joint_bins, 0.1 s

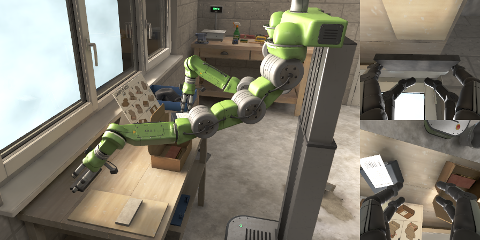R joints 7 -19 80 54 57 -137 -58, 519 -223 188, 14 8 -99, -26 97 4, 69, tips 19 -43 147, 18 42 146, -18 43 147, -18 -43 147. L joints 24 41 22 29 37 -65 -104, 775 437 152, 65 -1 -76, 1 100 0, 126, tips 18 71 145, 18 -81 143, -18 -16 142, -18 18 143. Torso joints 722. Base. Camera 190 1238 822, 22 -88 -43, -97 -24 0

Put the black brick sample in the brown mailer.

128 128 128 128 128 128 128 141 128 128 128 128 128 128 128 128 128 128 128 128 128 110 142 138 128 118 134 246 128 128 128 128 128 128 128 128 128 128 128 128 128 128 128 128
